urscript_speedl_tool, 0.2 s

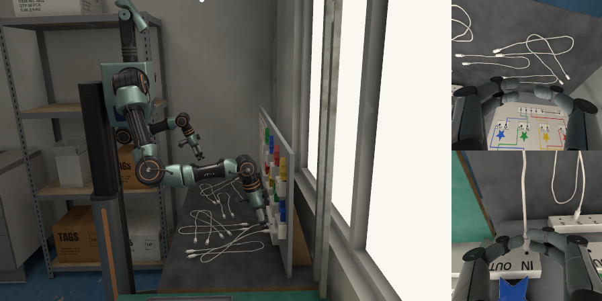R 119 582 1067, 27 96 1, -1 -1 100, 4, tips 0 -12 131, 12 8 130, -12 11 132. L -148 520 1712, 37 93 5, -13 0 99, 21, tips 0 20 129, 12 -19 131, -12 -19 131. Base. Camera 740, -1 27 96, 100 3 0

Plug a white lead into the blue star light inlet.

speedl(in_tool([-0.026, -0.002, 0.007, 0.03, -0.02, 0.04]), a=5) # right
rq_move(255) # right
set_thumb([0.000, 0.000, 0.000]) # right
set_index([0.000, 0.000, 0.000]) # right
set_middle([0.000, 0.000, 0.000]) # right
speedl(in_tool([0.000, 0.000, 0.000, 0.00, 0.00, 0.00]), a=5) # left
rq_move(212) # left
set_thumb([0.000, 0.000, 0.000]) # left
set_index([0.000, 0.000, 0.000]) # left
set_middle([0.000, 0.000, 0.000]) # left
set_base([0.000, 0.000, 0.00])
